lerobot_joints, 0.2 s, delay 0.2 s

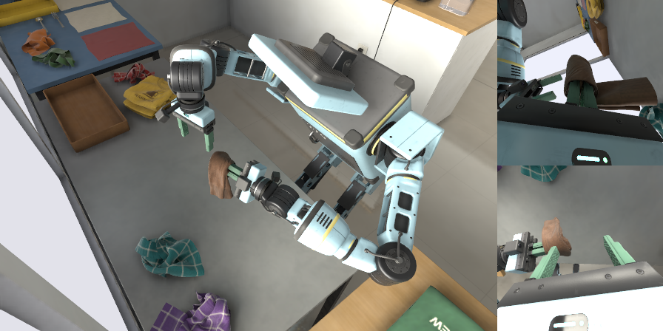R joints 150 16 -84 65 107 -113 37, 564 -111 303, 1 -3 -100, 27 -96 3, 84. L joints 107 39 -74 114 88 -10 -131, 521 -45 217, 27 -96 0, 53 15 -83, 4. Torso joints 307. Base. Camera 838 501 954, -39 -52 -76, -80 60 0
{"right_j1.pos": 149.7, "right_j2.pos": 16.1, "right_j3.pos": -84.4, "right_j4.pos": 65.0, "right_j5.pos": 107.3, "right_j6.pos": -112.7, "right_j7.pos": 37.3, "right_grip.pos": 77, "left_j1.pos": 106.9, "left_j2.pos": 38.6, "left_j3.pos": -74.0, "left_j4.pos": 114.5, "left_j5.pos": 87.5, "left_j6.pos": -10.5, "left_j7.pos": -130.5, "left_grip.pos": 4, "t1.pos": 306.8, "forward.pos": 0.0, "left.pos": 0.0, "turn_left.pos": 0.0}

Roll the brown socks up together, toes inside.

{"right_j1.pos": 149.7, "right_j2.pos": 16.1, "right_j3.pos": -84.4, "right_j4.pos": 65.0, "right_j5.pos": 107.3, "right_j6.pos": -112.7, "right_j7.pos": 37.4, "right_grip.pos": 77, "left_j1.pos": 108.0, "left_j2.pos": 38.8, "left_j3.pos": -75.4, "left_j4.pos": 114.5, "left_j5.pos": 87.1, "left_j6.pos": -9.4, "left_j7.pos": -152.4, "left_grip.pos": 4, "t1.pos": 306.8, "forward.pos": -0.1, "left.pos": -0.1, "turn_left.pos": 0.0}
